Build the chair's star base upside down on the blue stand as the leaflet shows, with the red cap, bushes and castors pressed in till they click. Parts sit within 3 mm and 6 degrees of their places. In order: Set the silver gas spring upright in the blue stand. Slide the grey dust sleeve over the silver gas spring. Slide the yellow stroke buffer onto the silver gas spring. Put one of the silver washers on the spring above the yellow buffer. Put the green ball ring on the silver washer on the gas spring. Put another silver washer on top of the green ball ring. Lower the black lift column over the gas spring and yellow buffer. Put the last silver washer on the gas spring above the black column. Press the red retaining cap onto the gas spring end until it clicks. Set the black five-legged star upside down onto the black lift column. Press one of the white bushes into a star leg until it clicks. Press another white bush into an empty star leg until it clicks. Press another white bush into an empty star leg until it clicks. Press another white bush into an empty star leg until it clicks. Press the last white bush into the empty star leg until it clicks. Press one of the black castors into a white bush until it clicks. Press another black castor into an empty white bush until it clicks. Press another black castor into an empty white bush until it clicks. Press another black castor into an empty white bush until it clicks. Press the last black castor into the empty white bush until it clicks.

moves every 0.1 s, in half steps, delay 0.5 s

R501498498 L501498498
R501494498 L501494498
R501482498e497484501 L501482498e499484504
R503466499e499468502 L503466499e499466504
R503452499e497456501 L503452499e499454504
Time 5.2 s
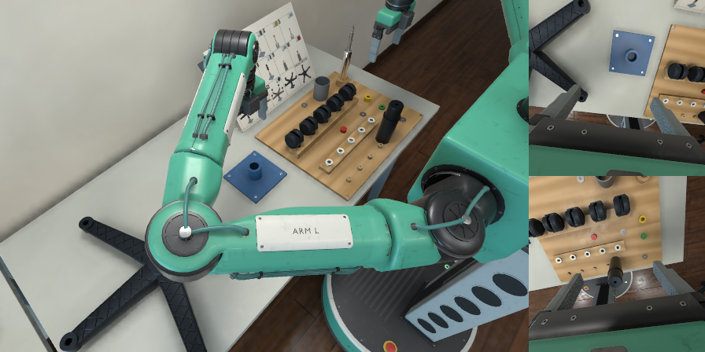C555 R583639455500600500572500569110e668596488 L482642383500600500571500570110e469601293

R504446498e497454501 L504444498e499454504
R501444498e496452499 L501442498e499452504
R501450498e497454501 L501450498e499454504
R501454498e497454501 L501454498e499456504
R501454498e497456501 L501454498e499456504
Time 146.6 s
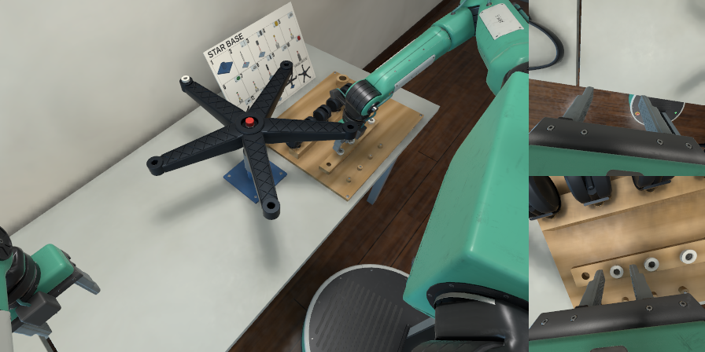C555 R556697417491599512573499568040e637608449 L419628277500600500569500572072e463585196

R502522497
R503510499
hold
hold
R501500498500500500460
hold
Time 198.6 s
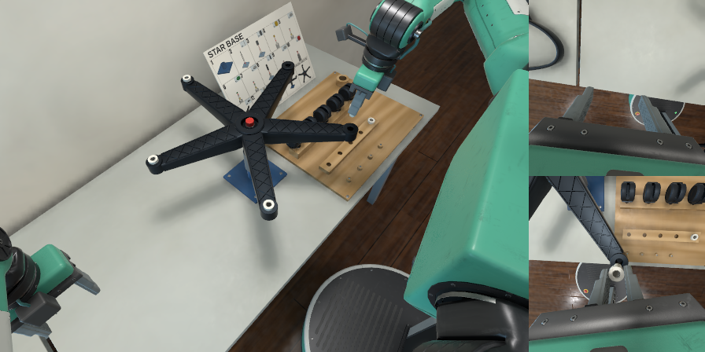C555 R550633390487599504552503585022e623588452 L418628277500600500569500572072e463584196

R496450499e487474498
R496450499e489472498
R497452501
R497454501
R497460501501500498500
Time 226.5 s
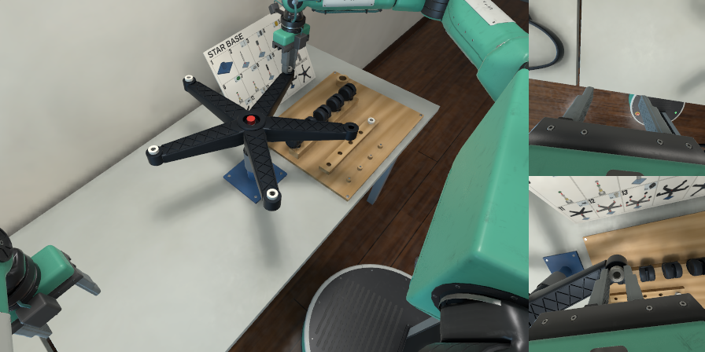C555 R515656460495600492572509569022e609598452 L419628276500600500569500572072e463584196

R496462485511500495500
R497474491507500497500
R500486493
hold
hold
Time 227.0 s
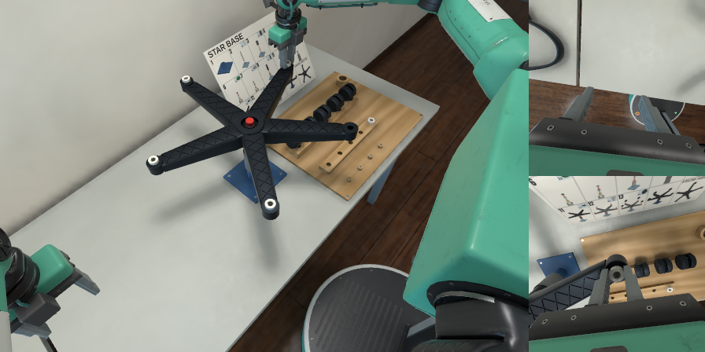C555 R514647457503600505571495570022e605592452 L419628276500600500569500573072e463584196

hold
R502494504495500504500
R505490511490500508500
R507488512487500508500
R508488510490500508500
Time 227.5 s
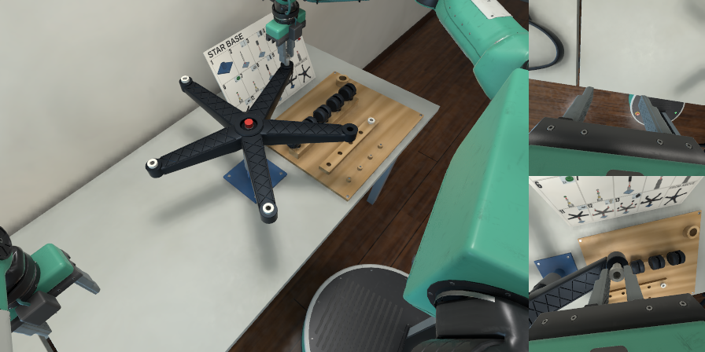C555 R513642456505599510571490569022e603590452 L419628277500600500569500572072e463584196

R505492503495500504500
hold
R501500498
hold
hold
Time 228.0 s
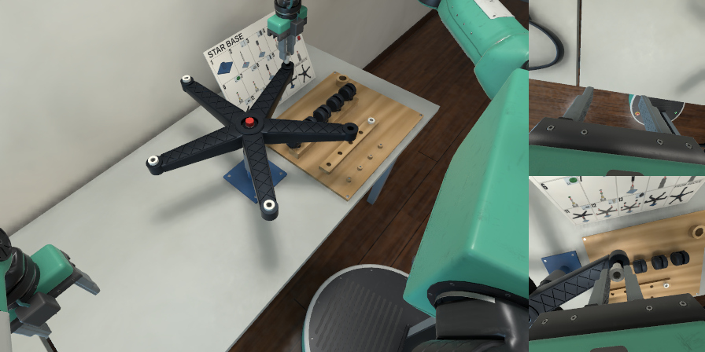C555 R514640458500600502571498570022e607591452 L419628277500600500569500572072e463584196

hold
R503502499499500502500
R504506501
R506512499
R504516498
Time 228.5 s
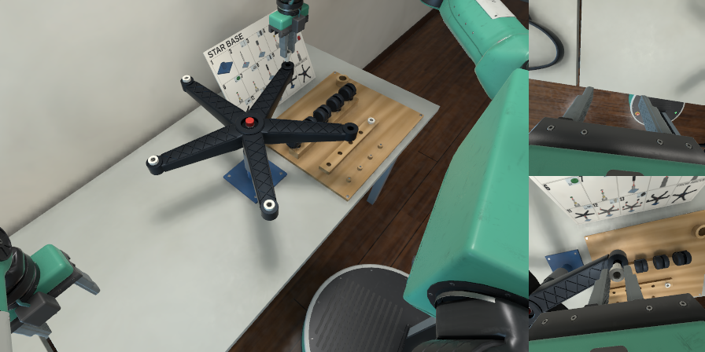C555 R514640458499600501572500570022e607591452 L418628277500600500569500572072e463584196

R503522499
R502524501499500502500
R503524502
R503524502499500502500
R505526503496500502500
R506526506493500503500
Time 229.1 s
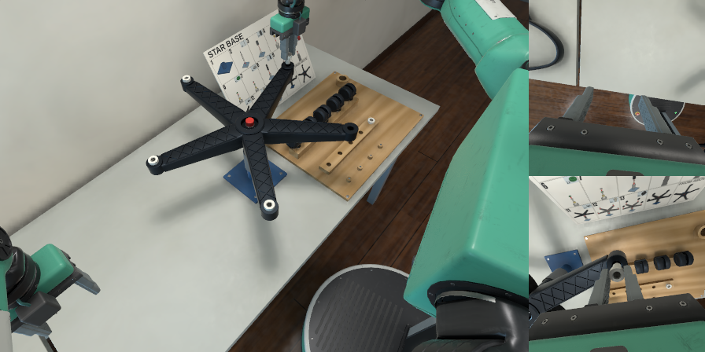C555 R514643458499600501571501570022e608592452 L419628277500600500569500572072e463584196

R506526506493500503500
R506528506495500504500
R503544502495500504500
R501554498
R502548494497500501500
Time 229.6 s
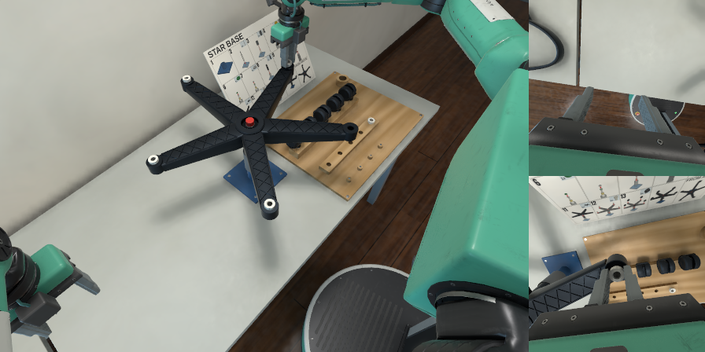C555 R515649458497600499571503570022e609595452 L418628277500600500569500572072e463584196

R500546493
hold
hold
R500544493
hold
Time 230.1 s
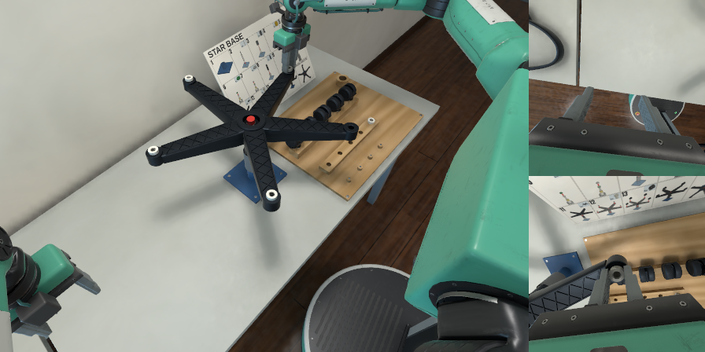C555 R516655460493600493572509569022e611598452 L419627276500600500569500572072e463584196

R501538491
R501512491503500495500
R499484490508500491500
R496468488512498489500e478476500
R496458485517498489500
R496452481517500492500
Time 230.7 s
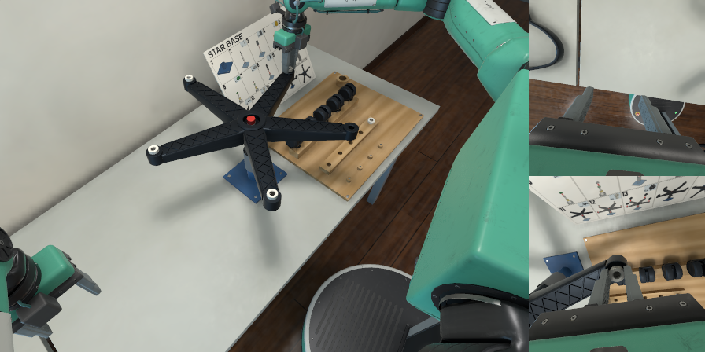C555 R515656460493600493571510570022e610598452 L419628276500600500569500572072e463584197

R496454481516500494500
R496460488512500493500
R497472491508500496500
R501484496
hold
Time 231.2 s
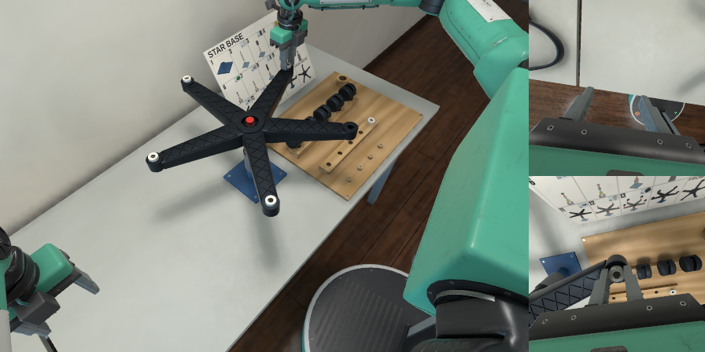C555 R514649458500600502571499570022e606593452 L418628277500600500569500573072e463584196

hold
hold
R502512504495500504500
R504526508490500508500
R508534510487500508500
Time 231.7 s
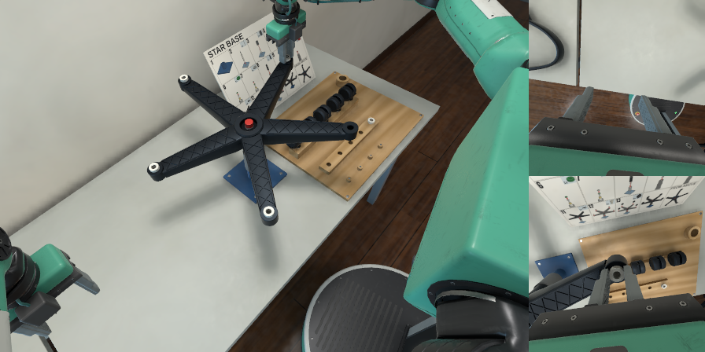C555 R513642456504599510571490569022e604591452 L418628277500600500569500572072e463584196

R506528509490500508514
R504516505
R503506499
R503500499499500502500
R503496499
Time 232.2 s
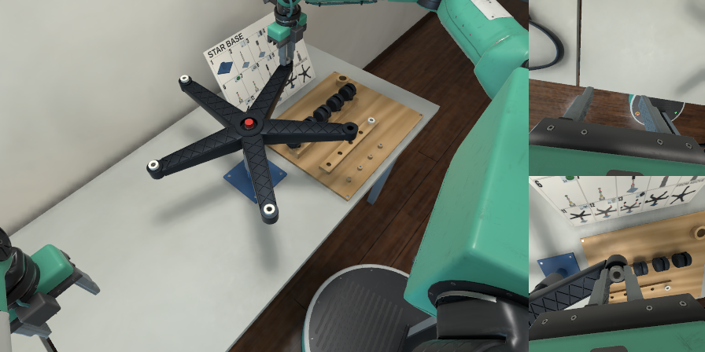C555 R514646457501600505571496570022e605592452 L418628277500600500569500572072e463584196

R504478498
R511460498498502499504
R535470495498504499500
R562494491497506498500
R583524488495508497500
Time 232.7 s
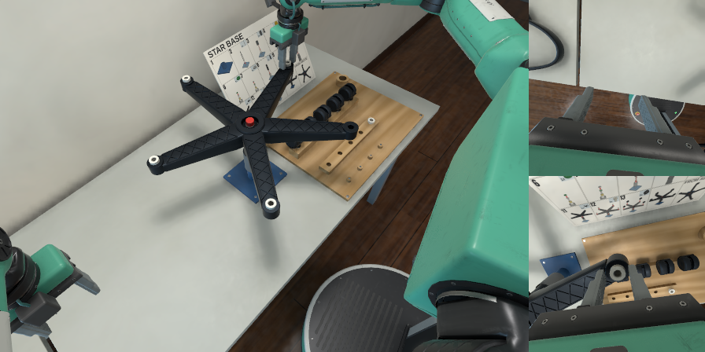C555 R514649458498600501571500570036e608594452 L418628277500600500569500572072e463584196

R594544488493510496500
R595556487494512494500e575512495
R593560487494512494500e572512490
R591560486493510496500e574514487
R591562486493510496500e570512485
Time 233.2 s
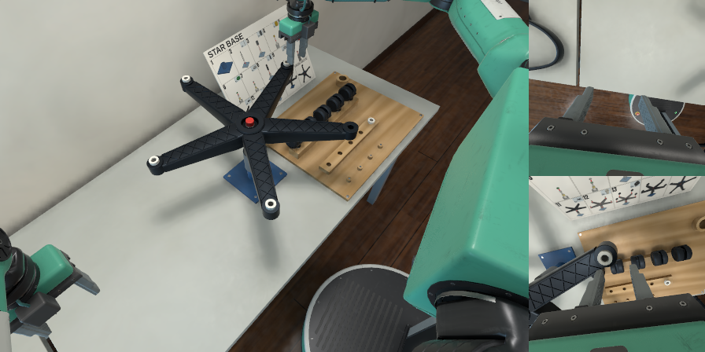C555 R525646456500600499574501567040e618594452 L418628277500600500569500572072e463584196

R591562486493510496500e570508482
R591562486493510496500e567506480
R590560488493512496500
R590562488493512496500
R588564487493510496500
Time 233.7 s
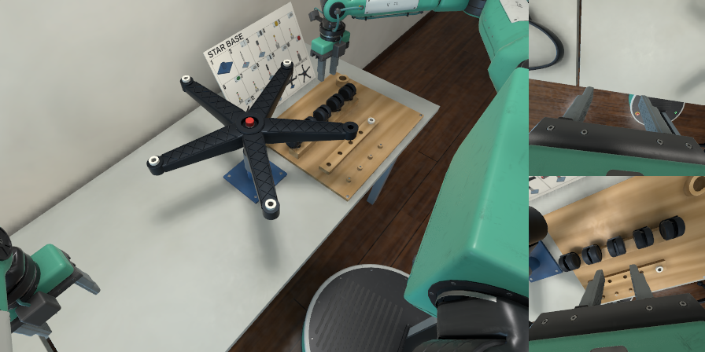C555 R547660454503600494580501560040e636597450 L418628277500600500569500572072e463584196

R585566487493510496500
R583570488493510496500
R573570488493510496500
R549560492496508495500
R525548495
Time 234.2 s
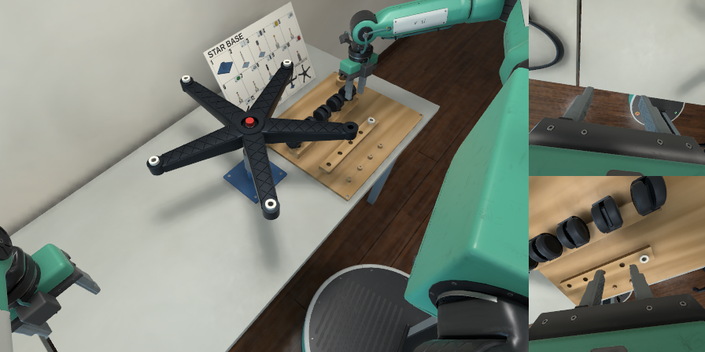C555 R573679450507599487586500551040e657598443 L419628277500600500569500572072e463584196

R508526498500502500500
hold
R501498498
hold
hold
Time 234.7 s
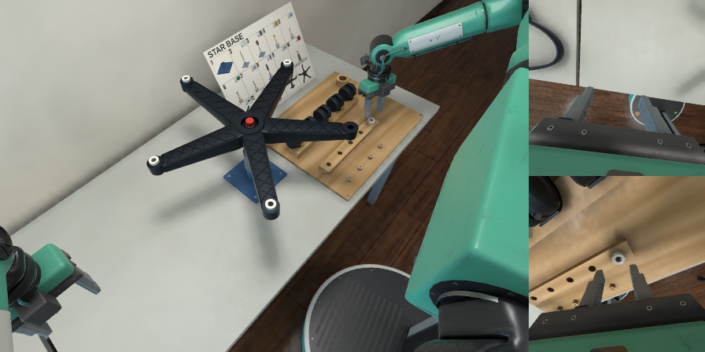C555 R589696448510598482590499544040e663598440 L419628277500600500569500572072e463584196

hold
R498498499
hold
hold
hold
R504514498
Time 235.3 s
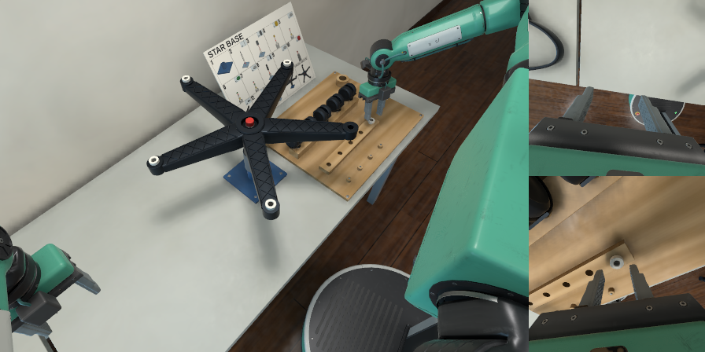C555 R589697448509598482590499544040e663598440 L419628277500600500569500572072e463584196

R506528499501500498500
R506530499
R503520499
R501510498
hold
hold
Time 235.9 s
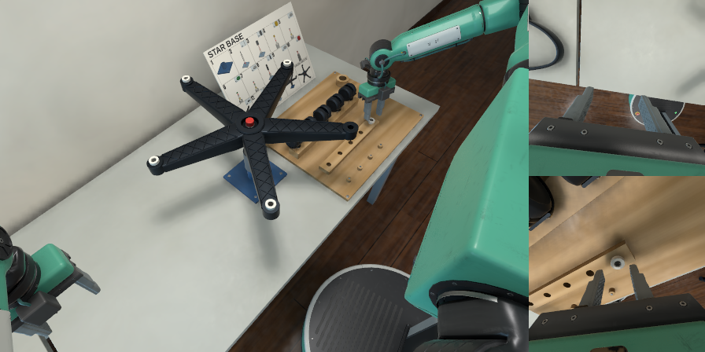C555 R589699448509598482590499544040e662599441 L419628277500600500569500572072e463584196

R501498498500500500460
hold
hold
hold
hold
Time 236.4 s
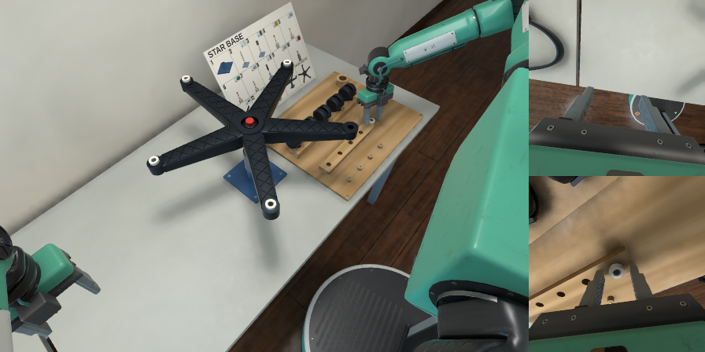C555 R589703448510598483590499544040e661600441 L419628277500600500569500572072e463584196

hold
R501486498
R501474498
R501464498
R501458498
R501448498500498500500
